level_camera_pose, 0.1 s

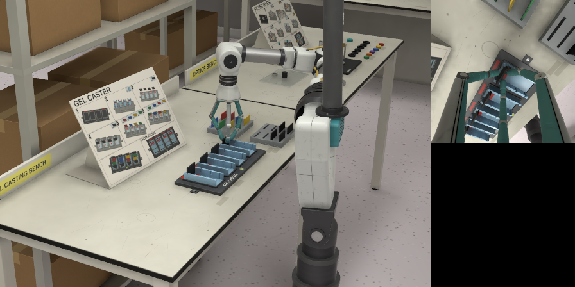R 53 1002 2286, 0 100 0, 90 0 -44, 20, tips 0 -17 199, 14 8 199, -14 8 200. Base. Camera 1953, 1 41 91, 100 -1 0
R513751821500600500590500456020t500500500i500500500m500500500 B500500500

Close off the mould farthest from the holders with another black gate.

R514745822500600500590500456019
